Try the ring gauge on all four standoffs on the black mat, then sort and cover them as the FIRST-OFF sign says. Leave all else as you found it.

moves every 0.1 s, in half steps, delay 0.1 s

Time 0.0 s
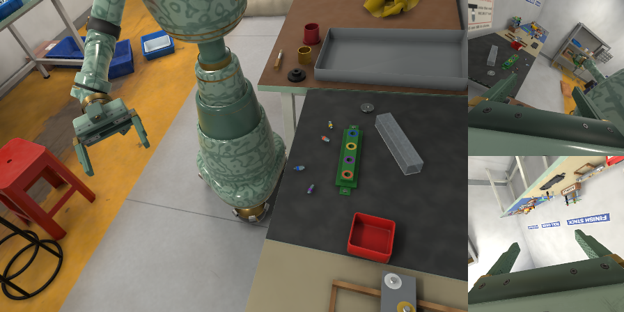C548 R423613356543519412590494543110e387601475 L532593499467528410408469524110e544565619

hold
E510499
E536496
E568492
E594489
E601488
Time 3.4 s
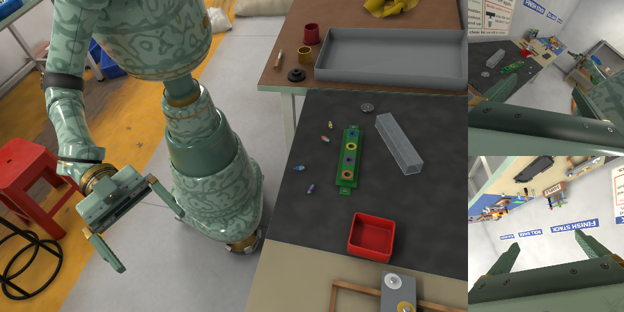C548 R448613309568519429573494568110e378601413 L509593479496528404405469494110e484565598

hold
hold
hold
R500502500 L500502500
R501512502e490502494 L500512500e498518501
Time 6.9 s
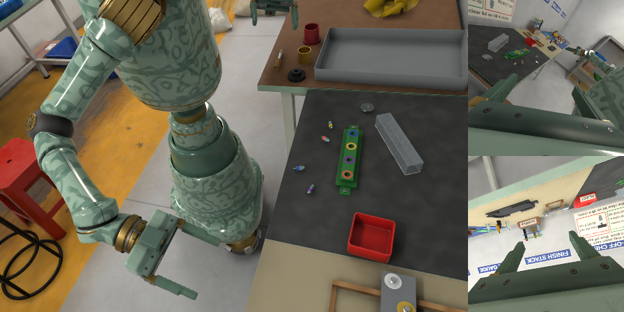C548 R465639309588537469535497594088e374610384 L509623479496528404405469494110e486598599

R540506546495468519491e512492472
R541506548494468517500e514490469
R542508549494468517492e516490468
R543508551496466516500e519490466
R543508551496466516491e527496463
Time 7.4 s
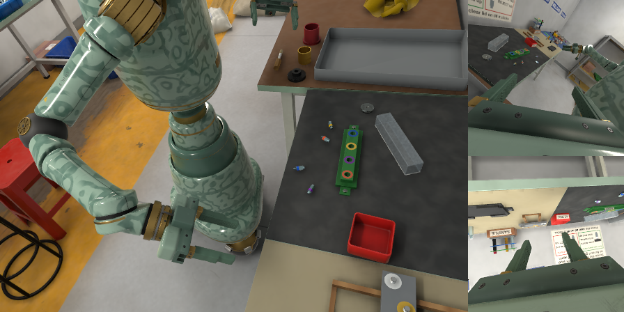C548 R477641322586551493505506600062e377606376 L509623479496528404405469494110e486598599

R544510553497466515500
R544512553496466514491
R543512554497464511500
R543512554497464511492
R544514553499464510500
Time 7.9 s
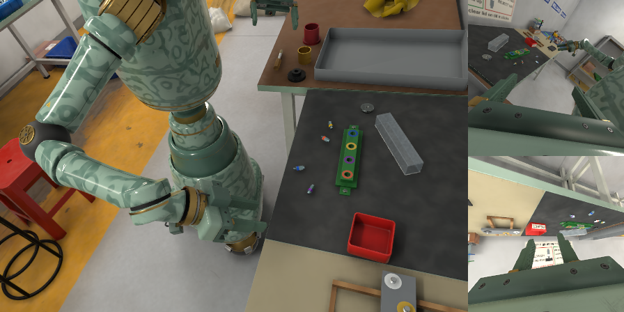C548 R489644336577562517472508596044e385603365 L509623479496528404405469494110e486598599

R546516552501464509500
R545518550501464506500
R545518550501462506500
R545520550503462505500
R545524550505462504497
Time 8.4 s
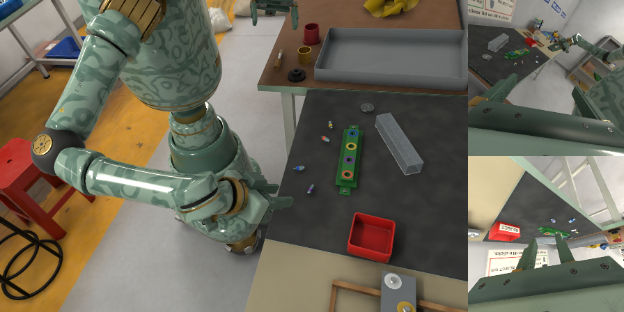C548 R501649351562567541441505580036e400600353 L509623479496528404405469494110e486598599

R545530546505464501497e583504472
R542536540507466500500
R532538532506472499500
R525538523503480498500
R513534515502488499500
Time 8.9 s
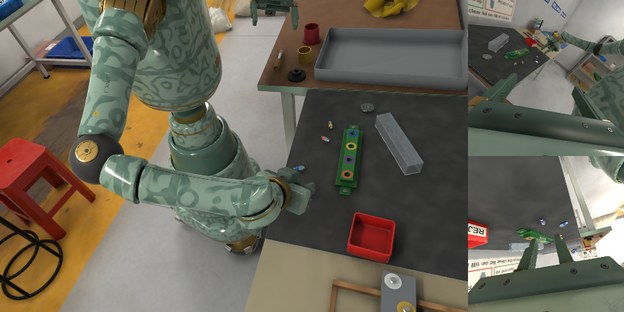C548 R513658362544565562418500557033e421601346 L509623479496528404405469494110e486598599

R506524506
R501512502
R500502500500500500500
hold
hold
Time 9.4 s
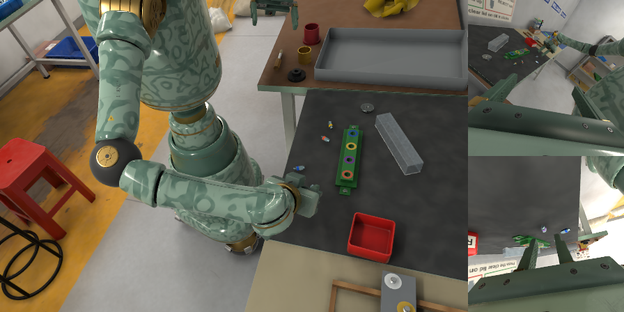C548 R515663364540564565415500552033e426606348 L509623479496528404405469494110e486598599

hold
R501500502500500500495
R502502503500502500500
R504504507
R504504507500502500500
R504506507500502500500
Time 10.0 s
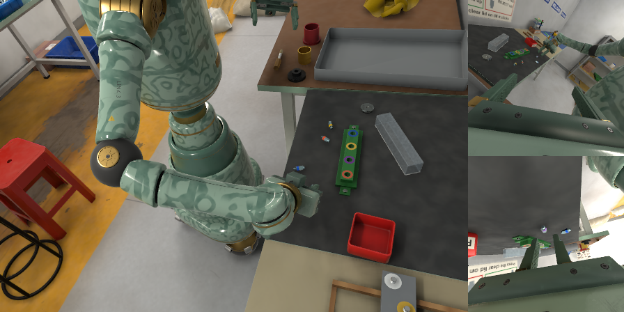C548 R515664365541564565415500553028e426606348 L509623479496528404405469494110e486598599

R504506507500502500500
R506506506500502500500
R504508502
R501510502
R498510501
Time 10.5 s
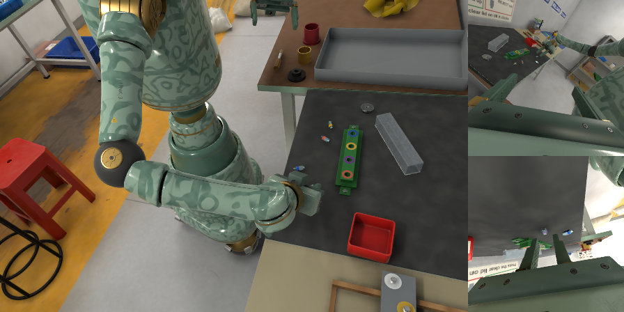C548 R516665366542564564416500554028e427608349 L509623479496528404405469494110e486598599

R500508500
R500508500
R500510500
R498510501
R498510501
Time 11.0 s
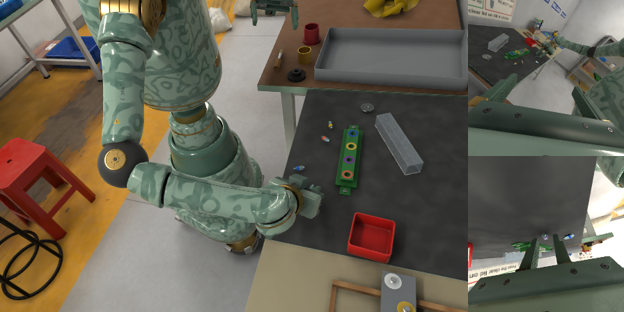C548 R517669366542564564416500554028e428610350 L509623479496528404405469494110e486598599

R500510500
R500510500
R500500500
hold
hold
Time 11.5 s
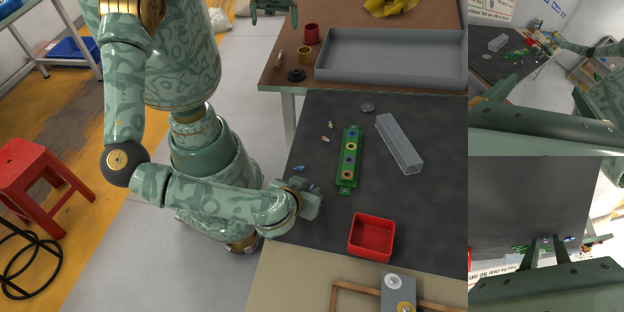C548 R516670366542564564416500554028e428611350 L509623479496528404405469494110e486598599

hold
hold
hold
R500500500500500500487
hold
hold
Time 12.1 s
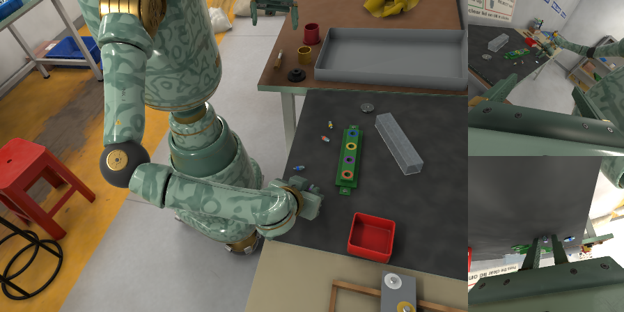C548 R516670366541564564416500554015e428611350 L509623479496528404405469494110e486598599

hold
hold
hold
R500500500500500500492
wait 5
R501480502499500498500
